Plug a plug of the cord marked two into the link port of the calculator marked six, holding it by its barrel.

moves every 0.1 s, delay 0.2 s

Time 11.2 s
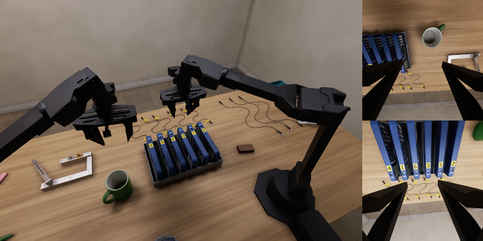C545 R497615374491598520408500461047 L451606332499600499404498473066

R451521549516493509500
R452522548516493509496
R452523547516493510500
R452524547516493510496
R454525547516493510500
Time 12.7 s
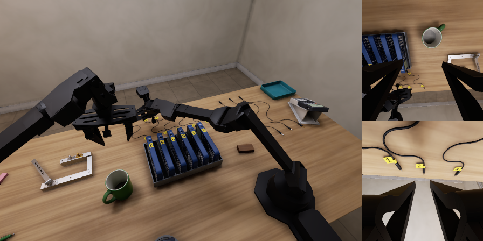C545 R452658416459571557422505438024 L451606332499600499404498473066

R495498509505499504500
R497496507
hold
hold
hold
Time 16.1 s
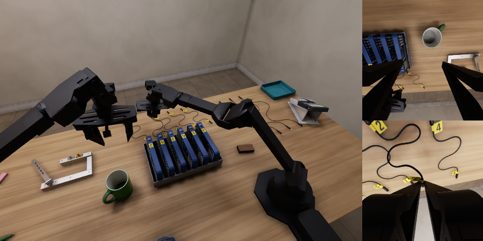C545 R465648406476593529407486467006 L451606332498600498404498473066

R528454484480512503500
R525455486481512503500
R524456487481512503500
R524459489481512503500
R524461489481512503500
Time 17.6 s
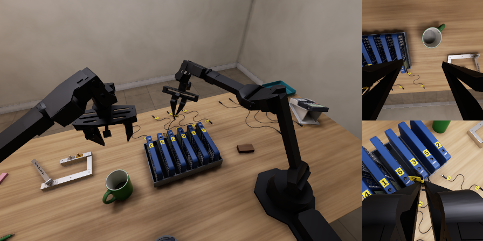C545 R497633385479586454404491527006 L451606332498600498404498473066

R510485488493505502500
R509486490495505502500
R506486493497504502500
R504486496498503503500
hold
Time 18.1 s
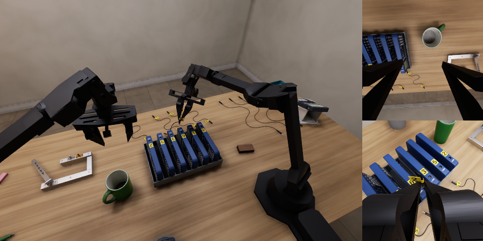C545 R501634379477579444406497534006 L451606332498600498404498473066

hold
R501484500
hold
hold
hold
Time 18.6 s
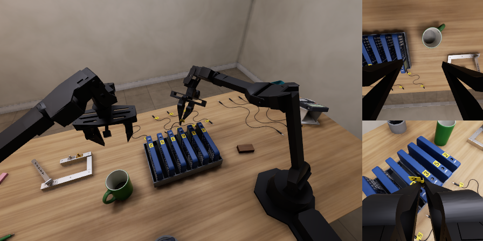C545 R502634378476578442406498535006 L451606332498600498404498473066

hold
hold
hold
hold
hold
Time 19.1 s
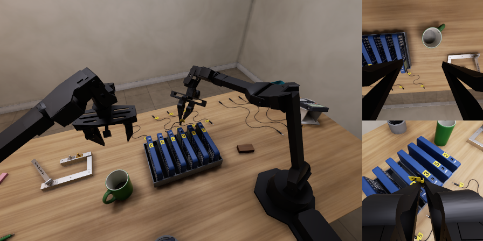C545 R502634378476578442406498535006 L451606332498600498404498473066

hold
hold
hold
hold
hold
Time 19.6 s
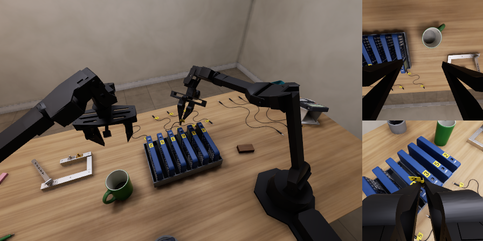C545 R502634378476578442406498535006 L451606332498600498404498473066

hold
hold
R502494501500501502500
R503504500499500501500
R504510501498500501500
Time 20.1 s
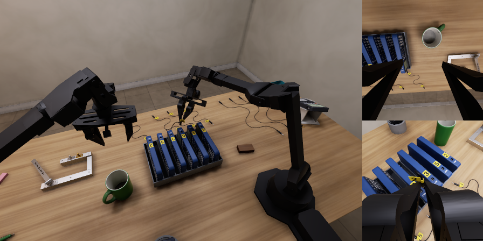C545 R502634378476578442406498535006 L451606332498600498404498473066

R503514501497500501500
R502513502
R502510502498501501500
R501505502
R500502502
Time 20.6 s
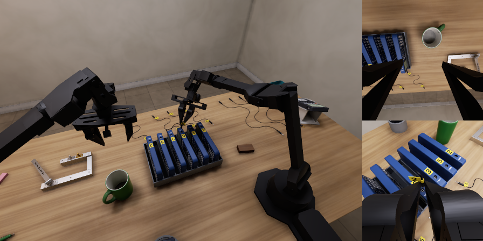C545 R503639378477576439406500535006 L451606332498600498404498473066

hold
R500497501500500502500
R500496501
hold
hold
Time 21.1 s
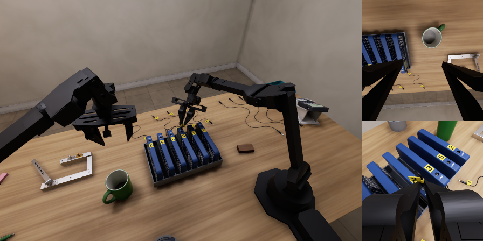C545 R503642378477575438407500536006 L451606332498600498404498473066

hold
hold
hold
hold
hold
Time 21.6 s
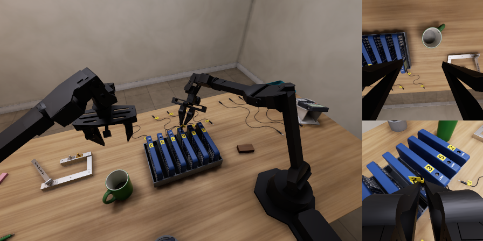C545 R503642378477575438406500535006 L451606332498600498404498473066

hold
hold
hold
hold
R500498503500501501500
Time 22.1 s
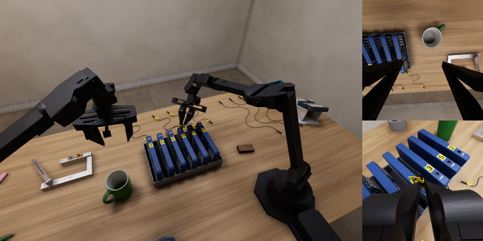C545 R503642378477575438406500535006 L451606332498600498404498473066

R500500503
R500502503
R500503503500501500500
R500503502499500500500
R500502501
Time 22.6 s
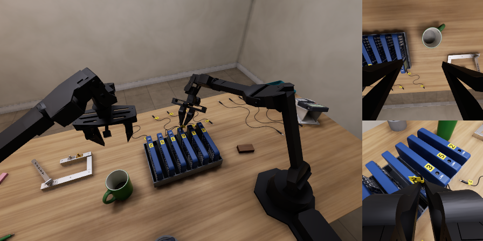C545 R503643378477575438407501536006 L451606332498600498404498473066

R500501500499500500500
R500501499
R500501499500499500500
hold
hold
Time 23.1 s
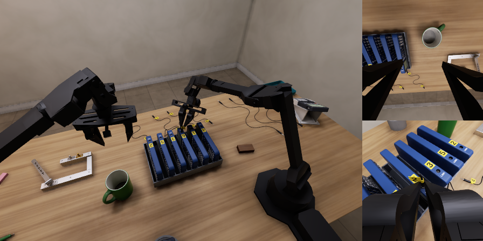C545 R503645378478574437407502536006 L451606332498600498404498473066

hold
hold
hold
hold
hold
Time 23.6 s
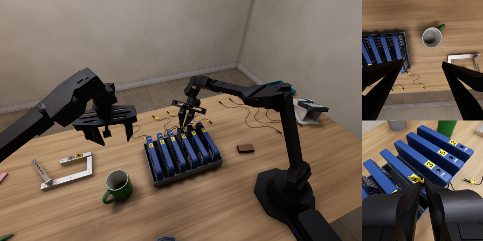C545 R503645378478574437407503536006 L451606332498600498404498473066

hold
hold
R502504501500500499500
R504508502500500498500
R505510502500500497500
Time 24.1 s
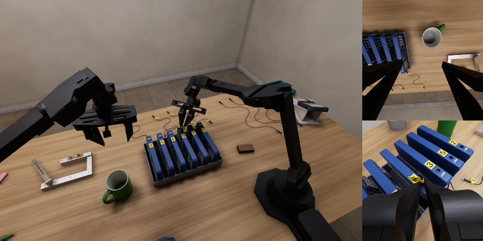C545 R503645378478574437407503536006 L451606332498600498404498473066

R505513502
R506515502499500496500
R507517501499499495500
R507516501
hold
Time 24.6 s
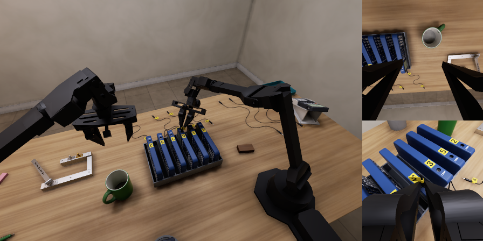C545 R503647378478574436407504536006 L451606332498600498404498473066

R507515500
hold
hold
hold
hold
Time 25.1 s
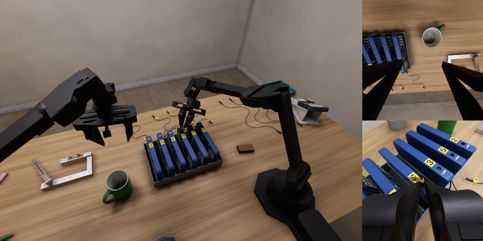C545 R503647378478573436407504536006 L451606332498600498404498473066

R504506500501499497500
R502498499502499500500
R499490499502500502500
R497483499503500504500
R497481499
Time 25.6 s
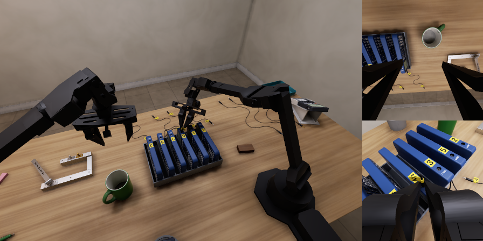C545 R503647378478573436407504537006 L451606332498600498404498473066

hold
hold
R497485499502500503500
R498489499502500502520
R498490500
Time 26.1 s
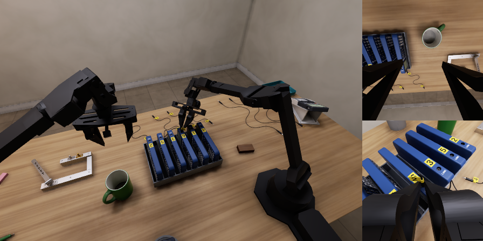C545 R503647378478573436407504537006 L451606332498600498404498473066

hold
hold
hold
hold
R499490500
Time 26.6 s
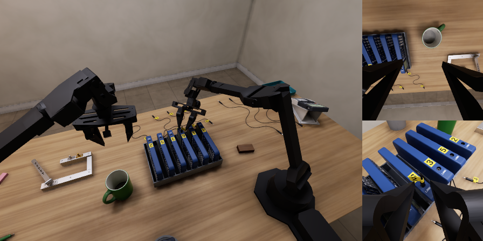C545 R503647378478574436407504537026 L451606332498600498404498473066

R501488505
R504486512
R509481525
R514475537
R516468541501501502500
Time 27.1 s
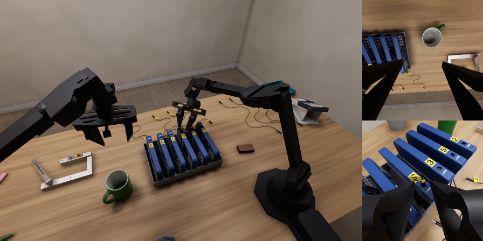C545 R504646378478574436407504536026 L451606332498600498404498473066

R515459537
R511452526501501501500
R506450516502501501500
R502457508
R500466504
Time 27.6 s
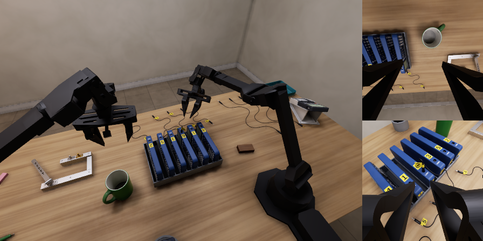C545 R509635391478573436407504537026 L451606332498600498404498473066

R500477503
hold
hold
hold
hold
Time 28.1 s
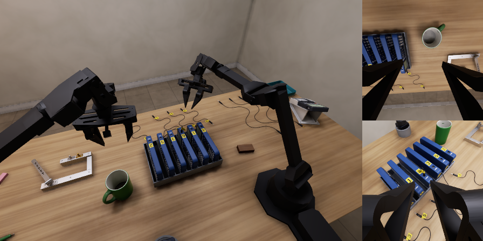C545 R510627392478574436407504537026 L451606332498600498404498473066

hold
hold
hold
hold
hold
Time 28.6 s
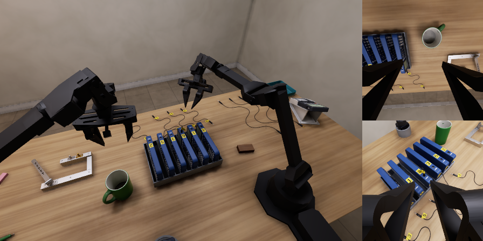C545 R509627392478574436407504537026 L451606332498600498404498473066

hold
hold
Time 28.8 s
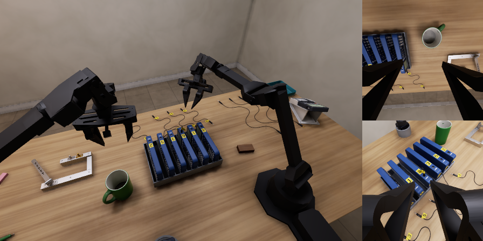C545 R509627392478574436407504537026 L451606332498600498404498473066

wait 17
R500491502
done
